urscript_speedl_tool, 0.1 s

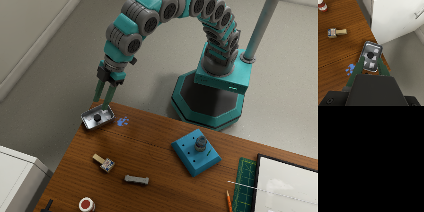R -184 699 457, -39 85 -37, -69 0 73, 33. Camera 774, 1 84 54, 100 -1 0

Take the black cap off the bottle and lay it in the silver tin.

speedl(in_tool([-0.016, -0.002, -0.149, 0.02, -0.03, 0.01]), a=5)
rq_move(79)
